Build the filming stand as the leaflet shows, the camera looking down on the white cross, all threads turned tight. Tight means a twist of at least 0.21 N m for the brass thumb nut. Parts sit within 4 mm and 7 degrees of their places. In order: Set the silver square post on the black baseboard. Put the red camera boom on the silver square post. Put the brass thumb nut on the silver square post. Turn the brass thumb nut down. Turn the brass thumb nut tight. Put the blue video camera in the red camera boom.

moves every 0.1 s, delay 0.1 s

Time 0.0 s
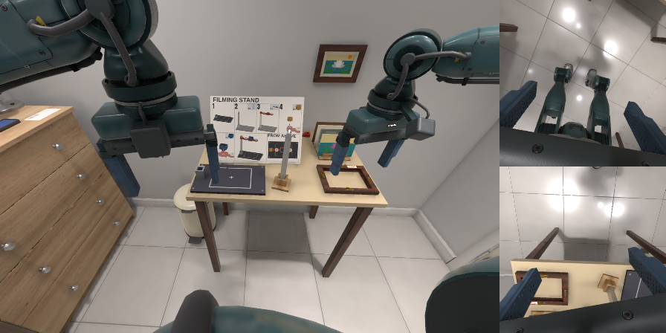C541 R562570329500600499402500478110e617505278 L473555303501600501598499522110e403519281

hold
R500503500 L500503500
R500509500e500509500 L500509500e500509500
R500515500e500517500 L500515500e500516500
R500516500e500518500 L500516500e500517500
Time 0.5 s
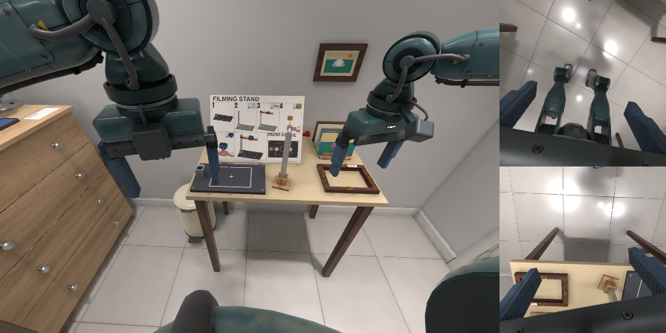C541 R562571328500600499402500478110e617506278 L473555303501600501598499522110e403519281

R500511500e500512500 L500511500e500511500
L500504500
hold
hold
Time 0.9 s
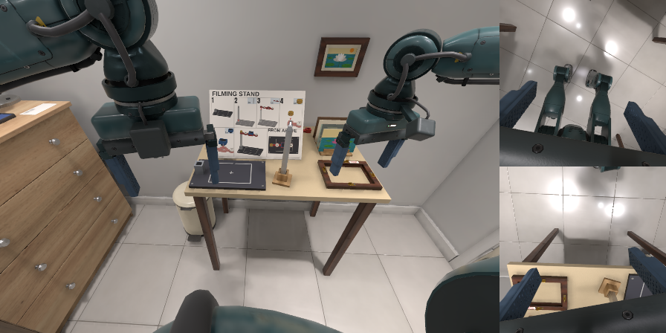C541 R562570328500600499402500478110e617506278 L473555303501600501598499522110e403519281

hold
hold
B505500506
B514501518
B526502532
